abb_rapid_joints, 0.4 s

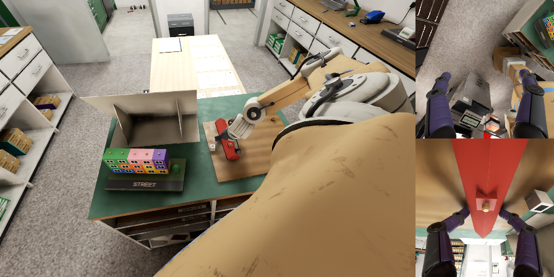R joints 41 73 -90 104 -23 -47 45, 330 -512 24, 40 -30 -87, 61 80 1, 55, tips 0 -37 146, 0 35 147. L joints 149 0 146 45 -43 115 -161, 382 426 629, 0 0 -100, 0 -100 0, 126, tips 0 75 146, 0 -74 147. Torso joints 658. Base. Head -50 51. Camera 64 -59 661, 40 -48 -78, -76 -65 0
T_ROB_R: MoveAbsJ [41.1,73.1,-89.6,103.8,-22.9,-46.5,45.3], vmax, fine, tool0;
T_ROB_R: g_MoveTo 55.2;
T_ROB_R: Set_thumb [0.0,-36.8,146.0];
T_ROB_R: Set_index [0.0,35.0,146.8];
T_ROB_L: MoveAbsJ [149.3,0.3,145.7,44.9,-43.3,114.8,-161.0], vmax, fine, tool0;
T_ROB_L: g_MoveTo 126.1;
T_ROB_L: Set_thumb [0.0,74.6,146.0];
T_ROB_L: Set_index [0.0,-74.1,146.5];
Set_torso [657.6];
Set_base [0.0,0.0,0.0];
Set_head [-49.8,51.0];

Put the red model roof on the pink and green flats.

T_ROB_R: MoveAbsJ [41.3,73.3,-89.4,104.0,-23.8,-46.7,45.7], vmax, fine, tool0;
T_ROB_R: g_MoveTo 33.7;
T_ROB_R: Set_thumb [0.0,-17.7,141.8];
T_ROB_R: Set_index [0.0,8.4,139.4];
Set_base [-0.1,-0.1,0.0];
